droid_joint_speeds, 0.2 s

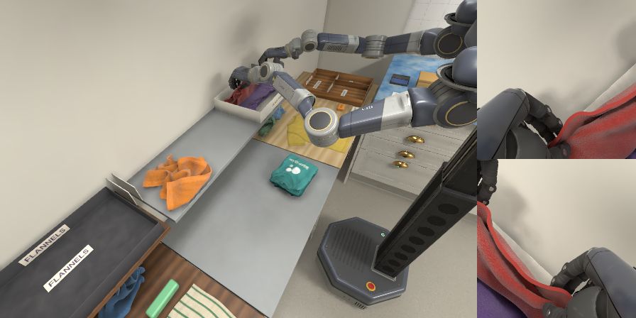R joints 23 72 -68 61 39 -40 27, 759 -104 454, 42 11 -90, 87 23 43, 6, tips 18 39 123, 21 60 125, 4 60 125, -13 55 122, -28 57 109. L joints 18 72 -66 54 38 -35 25, 784 84 460, 45 -12 -88, -85 23 -47, 3, tips 18 -40 123, 22 -58 125, 4 -58 125, -13 -54 122, -28 -56 109. Torso joints 820. Base. Camera 234 880 978, 43 -56 -71, -84 -54 -8

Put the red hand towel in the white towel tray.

[0.05, 0.01, -0.16, 0.09, 0.12, -0.18, 0.06, 0.99, 0.000, 0.000, 0.000, 0.000, 0.000, 0.000, 0.000, 0.000, 0.000, 0.000, 0.000, 0.000, 0.000, 0.000, 0.000, 0.07, -0.06, -0.06, 0.18, 0.07, -0.32, 0.00, 1.00, 0.000, 0.000, 0.000, 0.000, 0.000, 0.000, 0.000, 0.000, 0.000, 0.000, 0.000, 0.000, 0.000, 0.005, 0.000, 0.006, 0.000, 0.000, 0.00]
